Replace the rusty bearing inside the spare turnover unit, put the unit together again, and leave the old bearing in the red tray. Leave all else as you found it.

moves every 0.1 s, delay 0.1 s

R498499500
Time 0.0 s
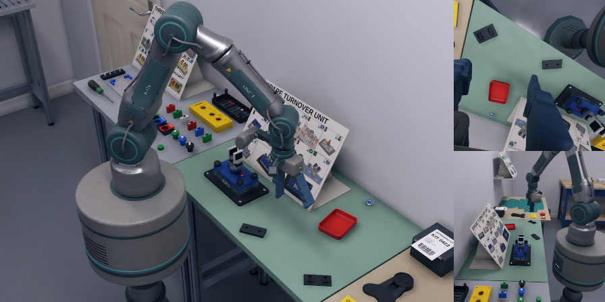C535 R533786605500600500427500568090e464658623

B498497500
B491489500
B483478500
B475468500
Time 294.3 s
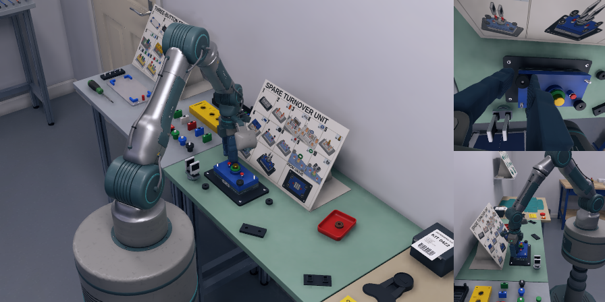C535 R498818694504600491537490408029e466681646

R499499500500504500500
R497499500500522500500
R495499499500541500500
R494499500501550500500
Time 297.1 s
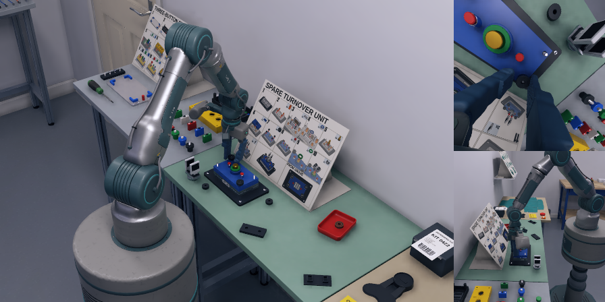C535 R494818699492600505416490553029e469680643

R503475493500502499500
R513473480500505499500
R524477465499508498500
R531487456498510498500
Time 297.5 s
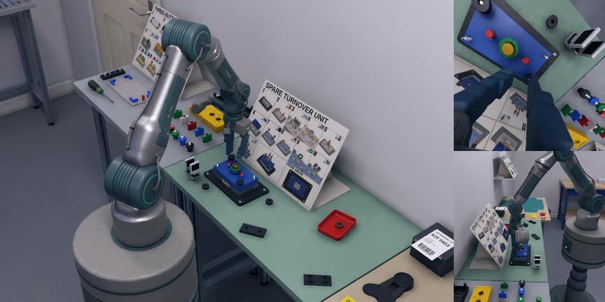C535 R500809691494600505420492559029e468673635

R533495452498511498500
R534504451498511498500
R534512451497511498500
R532521454497511498500
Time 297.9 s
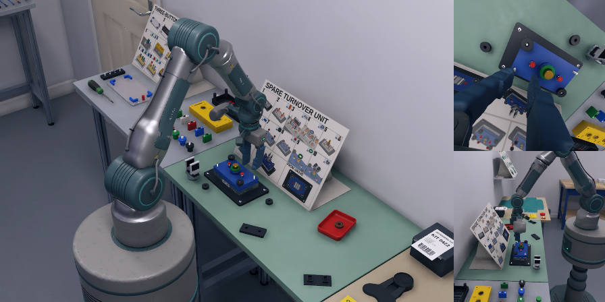C535 R514810671497600504430495571029e475671626

R529529458497511498500
R524533464497510497500
R519531471498508497500
R510519483499504498500
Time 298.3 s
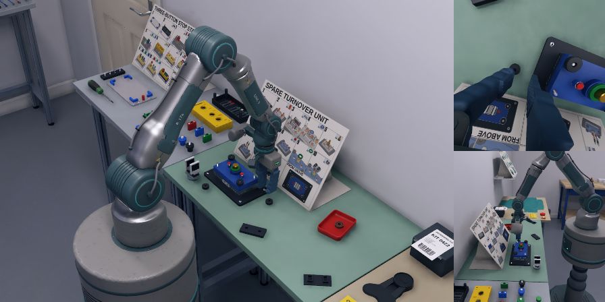C535 R525823656499600501441499581029e486677624

R503507494499502499500
hold
hold
hold
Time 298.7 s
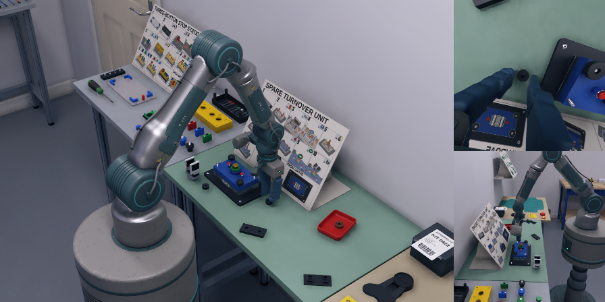C535 R526825654500600500443500582029e488678624

hold
R499499500
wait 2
R498503500
R498508500
R499512499
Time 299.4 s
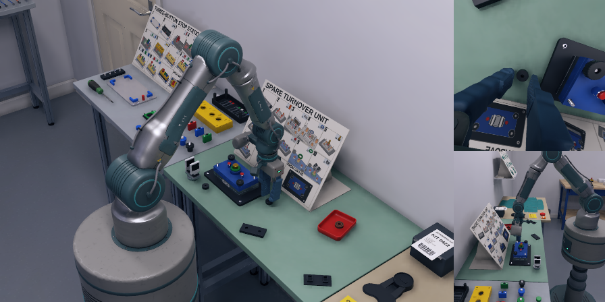C535 R526826654500600500443500582029e489680625

R499513499
R499510499
R500505499
R500502498
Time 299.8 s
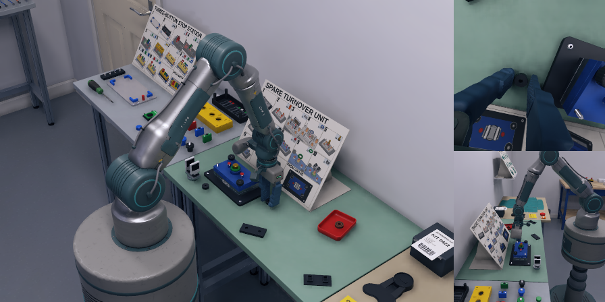C535 R526831654500600500443500582029e491683627

hold
hold
R499499499500500500471
hold
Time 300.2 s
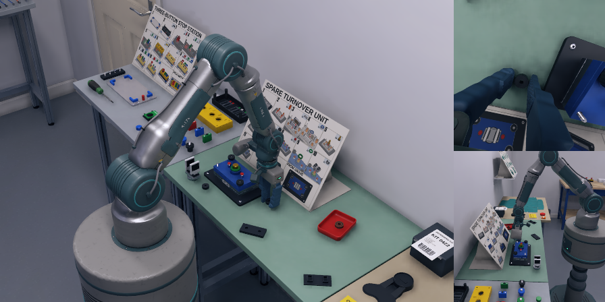C535 R526832654500600500443500582029e491683627

hold
hold
hold
hold
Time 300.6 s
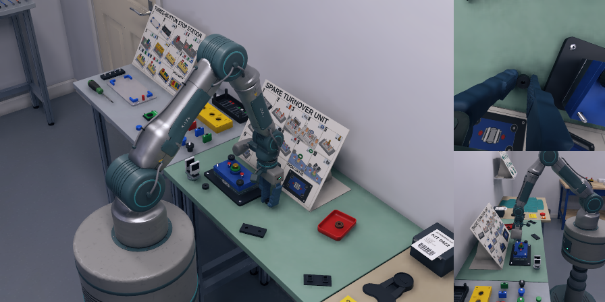C535 R526832654500600500443500582023e491683627

R498493500500493500500
R498483501500480500500
R496476504500466500500
R493477507500456500500
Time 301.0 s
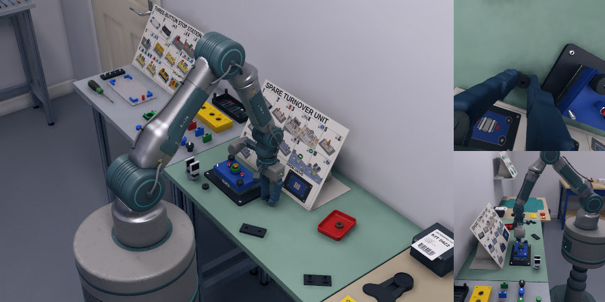C535 R525826655500600500422500562023e488679625

R491481509500452501500
R490484510500450501500
R490484511500450500500
R489484511500450500500
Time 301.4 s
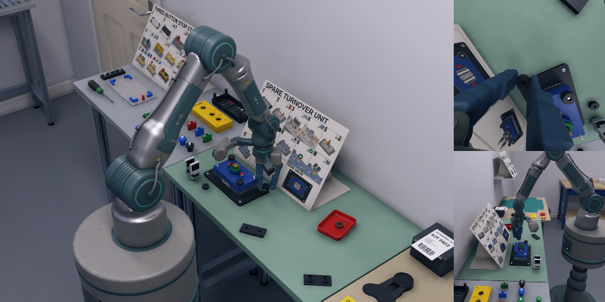C535 R522819659500600501400500493023e482674625

R489486511500450500500
R489488512500449500500
R489491512500449500500
R488495513500450500500
